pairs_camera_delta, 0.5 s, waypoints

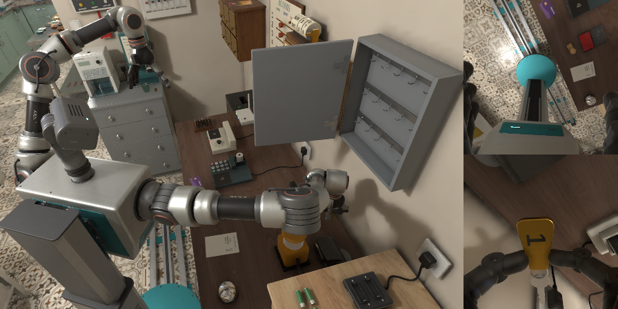R 405 236 1161, 16 62 77, -95 -12 30, 17, tips 0 -20 129, 23 100 131, 0 15 131, -23 99 132. L -319 -276 1090, 8 76 65, 96 12 -27, 126, tips 0 76 145, 23 -74 147, 0 -74 147, -23 -74 147. Base. Camera 1861, -8 -76 -65

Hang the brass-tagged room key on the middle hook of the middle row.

R: position x=-15 y=-63 z=-88 rotation rx=+21.9 ry=+24.2 rz=+4.1 grip=-15 thumb thumb_x=+0 thumb_y=+19 thumb_z=-12 index index_x=+0 index_y=+3 index_z=-3 middle middle_x=+0 middle_y=-30 middle_z=-23 ring ring_x=+0 ring_y=+4 ring_z=-5 | L: position x=+0 y=+0 z=+0 | base forward=+0 left=+0 turn_left=+0.0
